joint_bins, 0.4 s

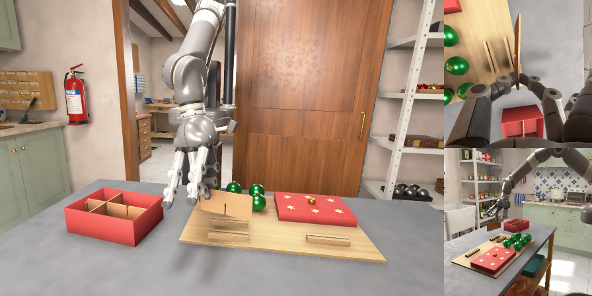R joints -33 47 -23 85 28 51 -15, 700 254 136, 15 24 -96, 98 -17 11, 0, tips 0 -12 175, 30 126 155, 0 8 178, -30 121 160. Torso joints 854. Camera 1202 390 370, -95 -20 -24, -21 98 3

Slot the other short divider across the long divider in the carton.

107 110 97 146 131 128 179 0 128 128 128 128 128 128 128 128 128 128 128 128 128
